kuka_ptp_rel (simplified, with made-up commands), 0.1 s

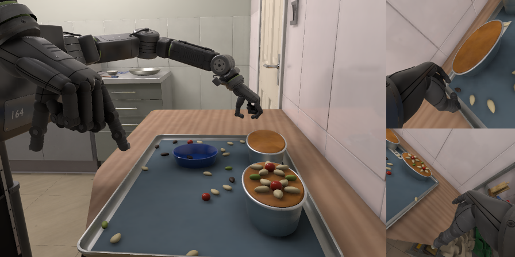R joints 116 88 -94 132 83 -76 39, 419 -308 1166, 0 0 -100, 99 13 0, 61, tips 12 -11 103, 13 89 104, 5 36 62, -8 33 55, -18 33 50. L joints 104 66 -119 82 99 -38 -1, 590 401 1013, -1 -1 -100, -97 25 1, 15, tips 13 -18 90, 15 -55 89, 5 -37 61, -8 -34 55, -18 -33 49. Torso joints 781. Base. Camera 607 -600 1273, -19 94 -28, 98 19 -2

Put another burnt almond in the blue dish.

R: PTP_REL {A1 0.02, A2 0.05, A3 0.02, A4 0.06, A5 0.01, A6 -0.03, A7 0.01}
L: PTP_REL {A1 -3.08, A2 -1.74, A3 1.80, A4 -3.87, A5 2.98, A6 0.29, A7 -4.67}
L: GRIP(15.8)
